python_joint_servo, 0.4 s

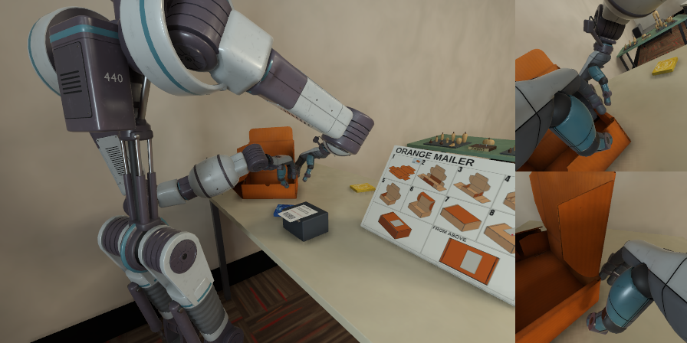R joints 58 29 -62 56 104 -61 -36, 742 -110 58, -36 30 -88, 63 78 1, 68, tips 21 14 153, 30 102 155, 6 103 154. L joints 17 9 -50 109 -31 -65 51, 573 -123 93, 42 -6 -90, -90 9 -43, 37, tips 21 -30 153, 30 -87 154, 6 -87 154. Torso joints 571. Base. Camera -433 -581 481, 82 50 -29, 50 -86 -9
right.servo_j([1.021, 0.504, -1.079, 0.984, 1.818, -1.059, -0.634])
right.gripper.move(0.068)
right.move_thumb(0.021, 0.014, 0.153)
right.move_index(0.030, 0.102, 0.155)
right.move_middle(0.006, 0.103, 0.154)
left.servo_j([0.299, 0.163, -0.866, 1.897, -0.532, -1.127, 0.890])
left.gripper.move(0.037)
left.move_thumb(0.021, -0.030, 0.153)
left.move_index(0.030, -0.087, 0.154)
left.move_middle(0.006, -0.087, 0.154)
torso.move(0.571)
base.move(0.000, 0.000, 0.000)

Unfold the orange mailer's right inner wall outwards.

right.servo_j([1.012, 0.529, -1.080, 1.034, 1.813, -1.057, -0.602])
left.servo_j([0.309, 0.158, -0.857, 1.870, -0.526, -1.122, 0.889])
